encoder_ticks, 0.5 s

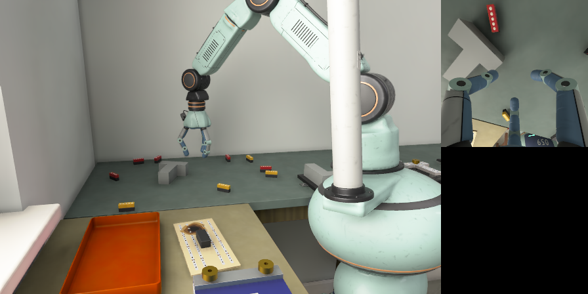R joints -10 33 97 -2 43 137, 500 87 84, 0 -1 -100, -58 -81 1, 64, tips 0 -40 147, 35 20 147, -34 20 147. Torso joints 280. Base. Camera -327 775 381, 70 -67 -25, -70 -72 0
1937,2424,3154,2020,2533,3610,64,0,-40,147,35,20,147,-34,20,147,280,0,0,2048

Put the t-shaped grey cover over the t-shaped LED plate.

1876,2536,2964,2018,2608,3550,63,0,-40,147,35,20,147,-34,20,146,280,0,0,2048
